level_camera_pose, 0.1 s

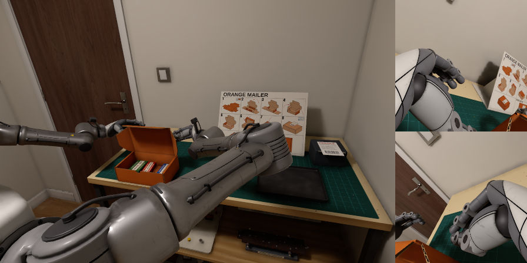R -137 421 904, -92 31 22, 25 3 97, 0, tips 17 44 133, 25 55 135, 6 54 135, -11 55 131. L -315 416 979, 93 31 -20, -25 13 -96, 75, tips 11 -5 134, 25 -96 135, 6 -97 135, -11 -97 132. Base. Camera 1419, -3 41 91, 100 7 0
R466605476408531522525503597000t500500500i500500500m500500500r500500500 L421604495593531480475513404075t500500500i500500500m500500500r500500500 B500500500

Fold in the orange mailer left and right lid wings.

Rt500503499i499498499m501500500 L417604494593530478472515405075t499500500
